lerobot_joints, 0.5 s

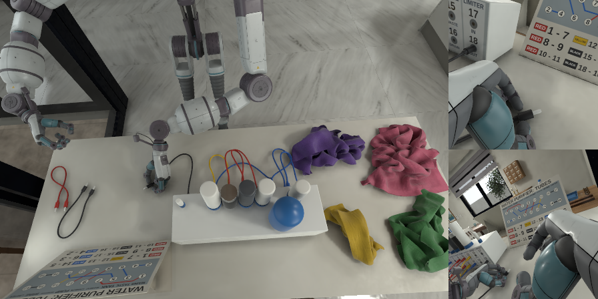R joints -26 64 17 96 -27 46 145, 472 -487 182, 9 90 -43, 99 -2 17, 11, tips 24 36 133, 26 81 135, 9 54 93. L joints 43 10 -75 90 162 69 -45, 637 -218 0, 42 -57 -71, -80 -60 0, 11, tips 25 -36 133, 26 -80 135, 9 -55 93. Torso joints 555. Base. Camera 952 131 970, -43 -2 -90, 6 100 -5
{"right_j1.pos": -26.2, "right_j2.pos": 64.3, "right_j3.pos": 17.3, "right_j4.pos": 96.3, "right_j5.pos": -26.5, "right_j6.pos": 46.4, "right_j7.pos": 144.5, "right_grip.pos": 9, "right_thumb_x.pos": 24.1, "right_thumb_y.pos": 35.8, "right_thumb_z.pos": 133.2, "right_index_x.pos": 25.9, "right_index_y.pos": 80.5, "right_index_z.pos": 135.1, "right_middle_x.pos": 8.7, "right_middle_y.pos": 54.5, "right_middle_z.pos": 92.5, "left_j1.pos": 43.0, "left_j2.pos": 10.3, "left_j3.pos": -74.8, "left_j4.pos": 89.7, "left_j5.pos": 161.6, "left_j6.pos": 69.4, "left_j7.pos": -45.4, "left_grip.pos": 9, "left_thumb_x.pos": 25.1, "left_thumb_y.pos": -36.4, "left_thumb_z.pos": 132.8, "left_index_x.pos": 25.9, "left_index_y.pos": -80.5, "left_index_z.pos": 134.9, "left_middle_x.pos": 8.6, "left_middle_y.pos": -54.6, "left_middle_z.pos": 92.9, "t1.pos": 555.3, "forward.pos": 0.0, "left.pos": 0.0, "turn_left.pos": 0.0}

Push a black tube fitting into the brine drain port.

{"right_j1.pos": -26.2, "right_j2.pos": 64.4, "right_j3.pos": 17.6, "right_j4.pos": 96.5, "right_j5.pos": -26.5, "right_j6.pos": 46.4, "right_j7.pos": 144.6, "right_grip.pos": 10, "right_thumb_x.pos": 24.2, "right_thumb_y.pos": 35.9, "right_thumb_z.pos": 133.2, "right_index_x.pos": 26.0, "right_index_y.pos": 80.8, "right_index_z.pos": 135.8, "right_middle_x.pos": 8.7, "right_middle_y.pos": 54.8, "right_middle_z.pos": 92.7, "left_j1.pos": 43.0, "left_j2.pos": 10.4, "left_j3.pos": -74.7, "left_j4.pos": 90.1, "left_j5.pos": 161.6, "left_j6.pos": 69.5, "left_j7.pos": -45.3, "left_grip.pos": 4, "left_thumb_x.pos": 24.1, "left_thumb_y.pos": -39.6, "left_thumb_z.pos": 132.8, "left_index_x.pos": 27.3, "left_index_y.pos": -74.2, "left_index_z.pos": 135.3, "left_middle_x.pos": 8.8, "left_middle_y.pos": -54.6, "left_middle_z.pos": 93.1, "t1.pos": 554.4, "forward.pos": 0.0, "left.pos": 0.0, "turn_left.pos": 0.0}
